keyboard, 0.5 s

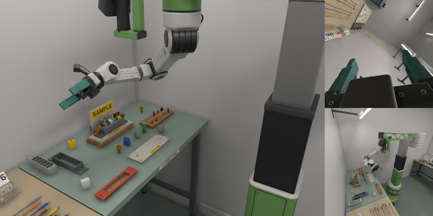R -328 382 896, -48 13 -87, 57 -70 -42, 94. Base. Camera 1614, 0 43 90, 100 1 0

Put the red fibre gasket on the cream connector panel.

> d51 f81 w42 i20 q7 l12
